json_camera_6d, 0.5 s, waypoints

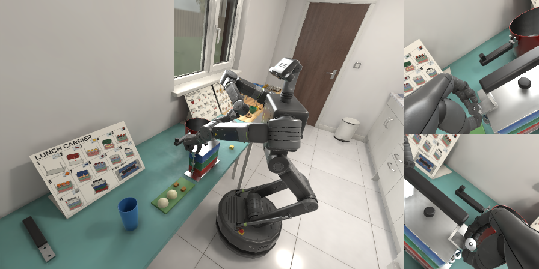R 84 1 1124, -18 91 38, -92 -30 26, 18, tips 14 30 124, 24 61 125, 6 65 125, -10 42 57, -22 41 52. L -41 85 968, -1 77 64, 80 39 -45, 17, tips 16 -30 124, 23 -63 125, 5 -61 124, -10 -41 57, -21 -41 52. Base. Camera 764, 9 -85 -51
{"right": {"position": [0.084, 0.001, 1.124], "rotation": [-0.348, 0.300, -0.888, -0.919, -0.295, 0.261], "gripper": 0.018, "thumb": [0.014, 0.030, 0.124], "index": [0.024, 0.061, 0.125], "middle": [0.006, 0.065, 0.125], "ring": [-0.010, 0.042, 0.057], "little": [-0.022, 0.041, 0.052]}, "left": {"position": [-0.041, 0.085, 0.968], "rotation": [0.595, -0.510, 0.621, 0.804, 0.390, -0.449], "gripper": 0.017, "thumb": [0.016, -0.030, 0.124], "index": [0.023, -0.063, 0.125], "middle": [0.005, -0.061, 0.124], "ring": [-0.010, -0.041, 0.057], "little": [-0.021, -0.041, 0.052]}, "base": [0.000, 0.000, 0.000]}

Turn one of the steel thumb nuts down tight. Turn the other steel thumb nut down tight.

{"right": {"position": [0.083, 0.001, 1.124], "rotation": [-0.827, 0.048, -0.559, -0.500, -0.514, 0.696], "gripper": 0.002, "thumb": [0.016, 0.042, 0.121], "index": [0.023, 0.055, 0.123], "middle": [0.006, 0.058, 0.122], "ring": [-0.010, 0.043, 0.056], "little": [-0.022, 0.042, 0.051]}, "left": {"position": [-0.042, 0.086, 0.969], "rotation": [0.959, -0.219, 0.182, 0.274, 0.543, -0.794], "gripper": 0.002, "thumb": [0.014, -0.046, 0.119], "index": [0.023, -0.058, 0.123], "middle": [0.006, -0.056, 0.122], "ring": [-0.011, -0.042, 0.056], "little": [-0.021, -0.042, 0.051]}, "base": [0.000, 0.000, 0.000]}
